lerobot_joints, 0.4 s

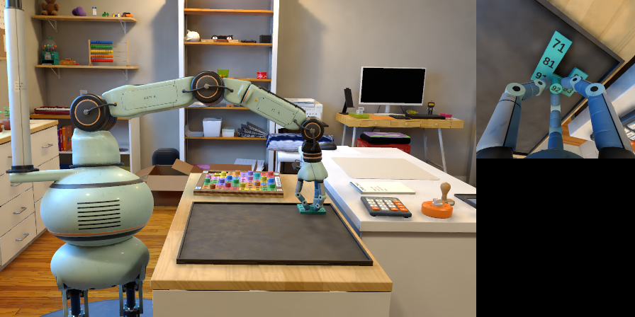R joints 111 74 45 12 61 -9, -294 -661 754, -2 -6 -100, -29 -95 6, 19, tips 0 -18 147, 16 10 147, -14 8 147. Torso joints 190. Base. Camera -1521 -6 1197, 93 -30 -21, -30 -95 2
{"j1.pos": 110.5, "j2.pos": 74.4, "j3.pos": 45.4, "j4.pos": 11.7, "j5.pos": 60.8, "j6.pos": -8.9, "grip.pos": 13, "thumb_x.pos": 0.0, "thumb_y.pos": -17.7, "thumb_z.pos": 147.2, "index_x.pos": 16.0, "index_y.pos": 9.6, "index_z.pos": 146.9, "middle_x.pos": -14.1, "middle_y.pos": 8.1, "middle_z.pos": 146.7, "t1.pos": 190.5, "forward.pos": 0.0, "left.pos": 0.0, "turn_left.pos": 0.0}

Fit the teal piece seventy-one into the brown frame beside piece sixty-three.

{"j1.pos": 110.5, "j2.pos": 69.9, "j3.pos": 49.2, "j4.pos": 11.5, "j5.pos": 61.5, "j6.pos": -7.1, "grip.pos": 1, "thumb_x.pos": 0.0, "thumb_y.pos": -9.7, "thumb_z.pos": 144.2, "index_x.pos": 5.2, "index_y.pos": 2.5, "index_z.pos": 141.7, "middle_x.pos": -6.9, "middle_y.pos": 3.5, "middle_z.pos": 142.7, "t1.pos": 190.5, "forward.pos": 0.0, "left.pos": 0.0, "turn_left.pos": 0.0}
